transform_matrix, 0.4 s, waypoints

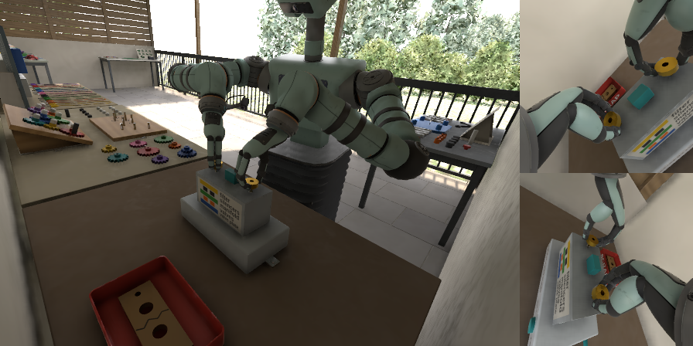R 567 23 943, 2 2 -100, 78 63 3, 22, tips 13 22 104, 20 57 105, 6 56 105. L 585 146 945, 2 -2 -100, -98 19 -2, 21, tips 13 -22 105, 20 -57 105, 5 -56 105. Base. Camera 947 408 1185, -74 -50 -44, -59 81 7
right matrix: -0.628 0.778 0.020 0.567 0.778 0.628 0.017 0.023 0.001 0.026 -1.000 0.943; gripper: 0.022; thumb: 0.013 0.022 0.104; index: 0.020 0.057 0.105; middle: 0.006 0.056 0.105
left matrix: -0.190 -0.982 0.017 0.585 -0.982 0.190 -0.022 0.146 0.018 -0.021 -1.000 0.945; gripper: 0.021; thumb: 0.013 -0.022 0.105; index: 0.020 -0.057 0.105; middle: 0.005 -0.056 0.105
base: 0.000 0.000 0.000

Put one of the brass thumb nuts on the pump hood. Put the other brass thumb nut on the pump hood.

right matrix: -0.628 0.778 0.015 0.567 0.778 0.628 0.013 0.022 0.000 0.020 -1.000 0.943; gripper: 0.007; thumb: 0.014 0.037 0.100; index: 0.019 0.049 0.103; middle: 0.005 0.049 0.103
left matrix: -0.191 -0.981 0.014 0.585 -0.981 0.191 -0.021 0.145 0.018 -0.018 -1.000 0.943; gripper: 0.007; thumb: 0.014 -0.038 0.100; index: 0.019 -0.047 0.103; middle: 0.005 -0.049 0.103
